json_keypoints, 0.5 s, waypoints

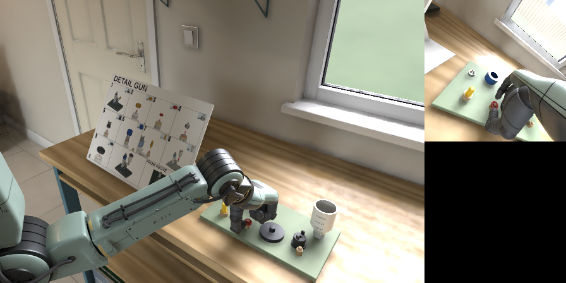R 553 -117 24, 5 0 -100, 100 -2 5, 14, tips 23 33 129, 24 79 130, 8 53 90, -13 48 80. Camera 85 -442 565, 62 61 -49, 71 -71 2
{"arm": {"points": [547.6, -117.2, 143.5, 536.4, -116.5, 22.9, 570.0, -117.3, 24.4], "thumb": [22.6, 33.1, 128.6], "index": [23.6, 79.1, 129.9], "middle": [7.8, 52.6, 90.0], "ring": [-13.5, 48.4, 80.2]}}

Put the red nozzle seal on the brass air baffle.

{"arm": {"points": [547.0, -117.1, 142.7, 539.8, -116.5, 22.2, 566.1, -117.4, 23.5], "thumb": [22.6, 38.1, 128.6], "index": [23.6, 74.0, 130.2], "middle": [7.8, 52.6, 90.2], "ring": [-13.5, 48.4, 80.3]}}
